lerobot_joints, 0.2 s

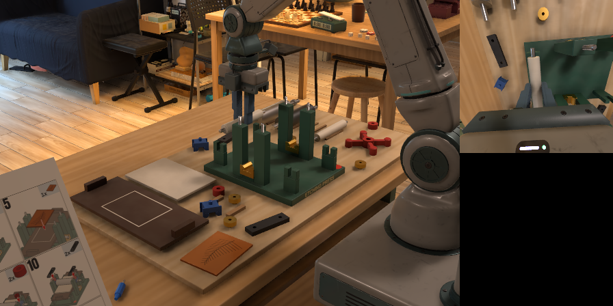R joints -5 20 -7 106 4 54 -95, 531 -8 119, 0 1 -100, -100 -1 0, 21. Torso joints 438. Base. Camera -298 935 615, 62 -67 -42, -74 -67 -2
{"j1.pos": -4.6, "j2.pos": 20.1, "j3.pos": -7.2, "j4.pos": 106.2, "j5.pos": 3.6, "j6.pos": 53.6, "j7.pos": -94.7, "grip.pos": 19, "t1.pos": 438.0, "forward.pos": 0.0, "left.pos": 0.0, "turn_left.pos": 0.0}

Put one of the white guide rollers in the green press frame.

{"j1.pos": -5.1, "j2.pos": 20.9, "j3.pos": -6.7, "j4.pos": 107.0, "j5.pos": 3.9, "j6.pos": 52.0, "j7.pos": -94.0, "grip.pos": 0, "t1.pos": 438.0, "forward.pos": 0.0, "left.pos": 0.0, "turn_left.pos": 0.0}
